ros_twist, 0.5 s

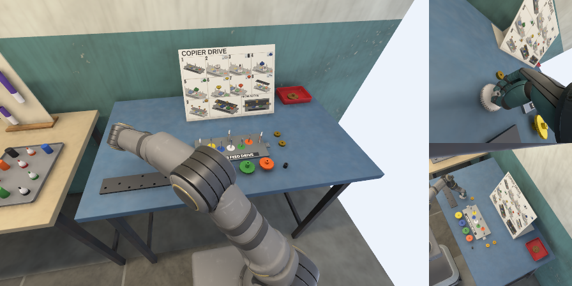R 506 258 28, 1 -5 -100, 71 -71 5, 7, tips 13 31 104, 20 51 105, 5 49 105. Base. Head -9 47. Camera 19 147 574, 68 -11 -73, -16 -99 0

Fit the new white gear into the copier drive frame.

twist: {linear: {x: 0.000, y: -0.133, z: 0.117}, angular: {x: 0.00, y: 0.00, z: 0.00}}
gripper: {position: 0.000}
thumb: {thumb_x: 0.000, thumb_y: 0.000, thumb_z: 0.000}
index: {index_x: 0.000, index_y: 0.000, index_z: 0.000}
middle: {middle_x: 0.000, middle_y: 0.000, middle_z: 0.000}
cmd_vel: {linear: {x: 0.000, y: 0.000}, angular: {z: 0.000}}
head: {pan: 0.00, tilt: 0.00}
